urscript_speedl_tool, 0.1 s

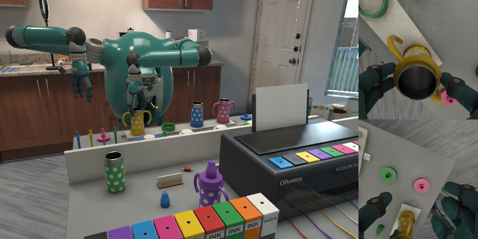R -392 269 1001, 0 100 1, -70 0 71, 73, tips 0 -46 146, 12 45 147, -12 45 146. L -197 367 1109, -1 100 -1, -35 -1 -94, 59, tips 0 38 145, 12 -38 147, -12 -39 147. Base. Camera 491, 0 35 94, 100 0 0

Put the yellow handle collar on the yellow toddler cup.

speedl(in_tool([0.000, 0.000, 0.000, 0.00, 0.00, 0.00]), a=5) # right
rq_move(106) # right
set_thumb([0.000, 0.000, 0.000]) # right
set_index([0.000, 0.000, 0.000]) # right
set_middle([0.000, 0.000, 0.000]) # right
speedl(in_tool([0.000, 0.000, -0.016, 0.00, 0.00, 0.00]), a=5) # left
rq_move(133) # left
set_thumb([0.000, 0.038, 0.001]) # left
set_index([0.000, -0.031, 0.000]) # left
set_middle([0.000, -0.036, 0.000]) # left
set_base([0.000, 0.000, 0.00])
